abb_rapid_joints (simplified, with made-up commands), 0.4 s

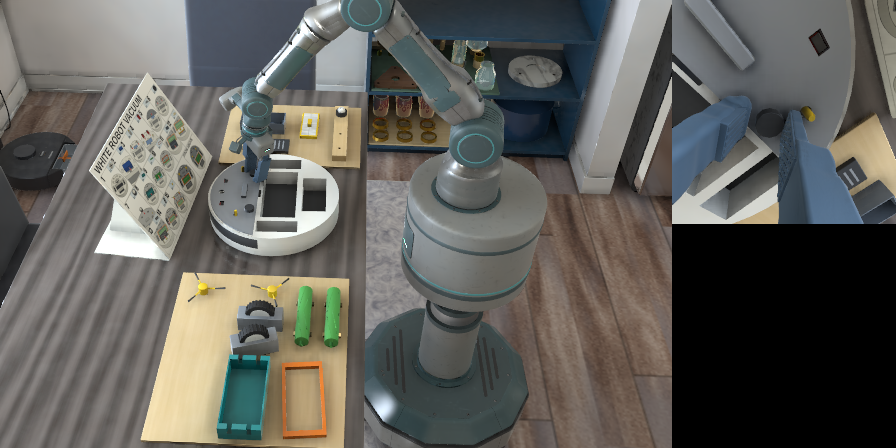R joints 9 37 108 -17 29 148, 564 -123 842, 13 -16 -98, 59 -78 20, 30. Torso joints 129. Base. Camera 338 1475 2103, 0 -74 -67, -100 -2 2
MoveAbsJ [9.2,36.7,107.6,-16.8,28.8,147.6], v10, fine, tool0;
g_MoveTo 30.2;
Set_torso [128.7];
Set_base [0.0,0.0,0.0];

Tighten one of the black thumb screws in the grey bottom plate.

MoveAbsJ [11.7,34.6,109.2,-1.6,25.3,94.3], v200, fine, tool0;
Set_base [0.1,0.0,0.0];
